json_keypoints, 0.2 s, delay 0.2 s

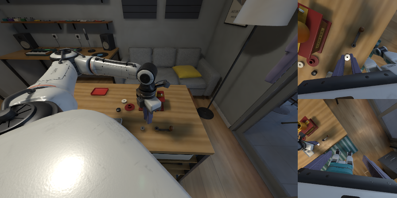R 370 -40 435, 0 0 -100, 0 -100 0, 128. L 336 294 87, 0 0 -100, -20 -98 0, 22. Base. Head 47 42. Camera 127 61 509, 51 54 -67, 73 -68 0
{"right": {"points": [369.9, -39.6, 555.0, 369.8, 34.4, 435.0, 369.9, -113.6, 435.1]}, "left": {"points": [336.6, 293.7, 206.7, 332.1, 273.4, 86.6, 340.4, 314.7, 86.7]}, "base": [0.0, 0.0, 0.000], "head": [0.821, 0.732]}

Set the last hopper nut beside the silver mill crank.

{"right": {"points": [370.0, -39.8, 554.9, 369.9, 34.2, 434.9, 369.9, -113.8, 434.9]}, "left": {"points": [315.0, 256.5, 158.7, 307.9, 250.0, 38.7, 321.7, 264.6, 38.7]}, "base": [0.0, 0.1, 0.000]}
